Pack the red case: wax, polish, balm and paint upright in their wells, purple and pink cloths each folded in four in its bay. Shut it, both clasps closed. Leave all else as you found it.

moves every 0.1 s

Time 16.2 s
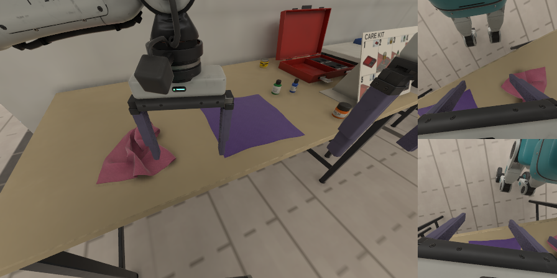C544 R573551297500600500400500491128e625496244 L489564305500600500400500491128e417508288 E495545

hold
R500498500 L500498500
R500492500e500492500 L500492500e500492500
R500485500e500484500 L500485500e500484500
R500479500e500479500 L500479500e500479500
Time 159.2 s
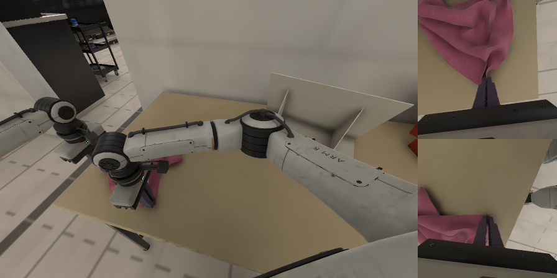C544 R452625302500600502491502400003e527553310 L403622334500600502472502404002e386551259 E485545

hold
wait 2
R500503500 L500500500
R500502500
R500500500e501497501 L500498500
R500496500e501494502 L500496500
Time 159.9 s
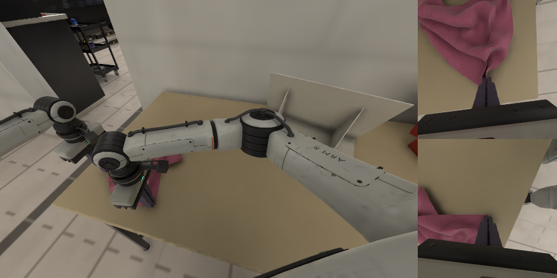C544 R452624302500600502491502400002e527553310 L403621334500600502472502404002e386550259 E485545

R501488501 L500489500
R501479500 L500480500
R500469500 L500470500e497484499
R501463499500501500500 L501463499
R502458498499503500500 L503458500501501499500
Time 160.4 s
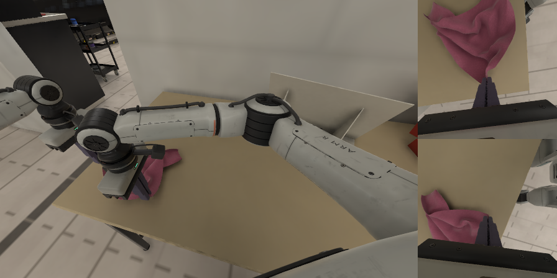C544 R453609302500600502490502401002e527546311 L404606334501600503472503404002e384544259 E485545

R505455497497505501500 L507456500502503498500
R508453496496507502500 L511455500503506498500
R511453495495510502500 L514454500504507498500
R512453494494511502500e505491503 L516454500505508497500e498481498
R512453494494511502500e517467505 L517454499505509496500e499482497
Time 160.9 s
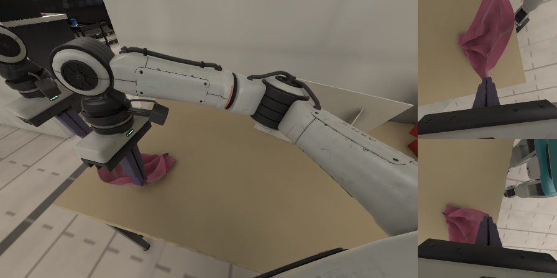C544 R458583299495600493474492404002e532538314 L411581334506599510460512409002e383536258 E485545

R513454493494512502500e520460505 L517455499505509496500e500483498
R514452493493514503500e522468503 L519455499506509496500
R515454492492515503500e525472502 L522455501507511496500
R517456491491516504500e524476501 L524458500507512496500
R519460490490518504500 L526464499508513495500
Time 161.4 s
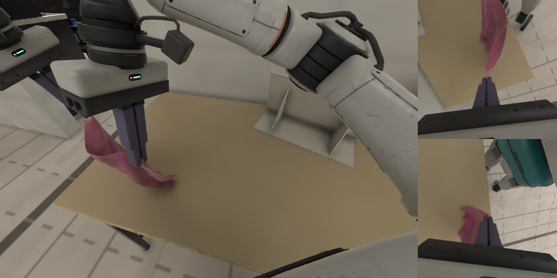C544 R467557295485597483449477417002e545519316 L422556333517596520444526421002e384526259 E485545

R519467490490519504500 L528470499509514494500
R516479492492516503500 L523481500507512495500
R511489495494511502500 L516490500505508497500
R505496498496505501500 L508497500503504498500
hold
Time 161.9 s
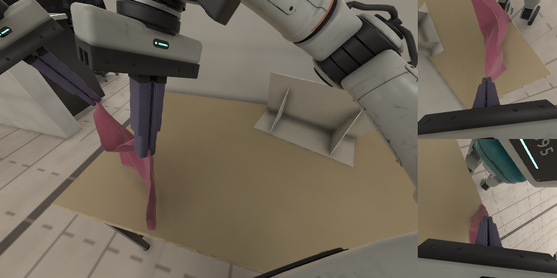C544 R473548292476594476434466433002e556518317 L431548333526593527434538434002e384525258 E485545

L499500500
hold
hold
hold
hold
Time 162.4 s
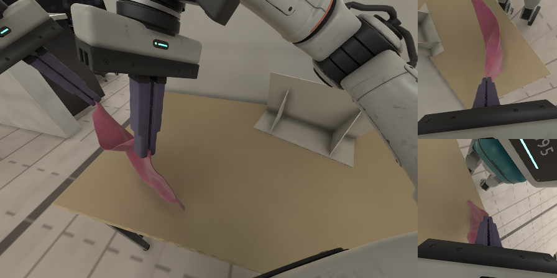C544 R473548292476594476434466433002e556518317 L431548333526593527435538434002e384525258 E485545

hold
hold
hold
hold
hold
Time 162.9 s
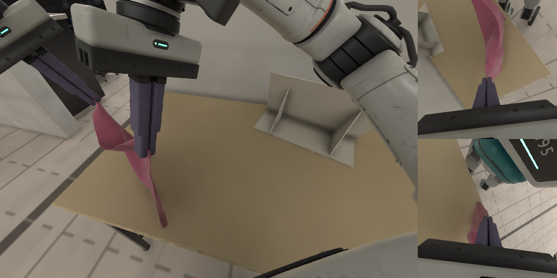C544 R473548292476594476434466433002e556518317 L431548333526593527435538434002e384525258 E485545

hold
hold
hold
hold
hold
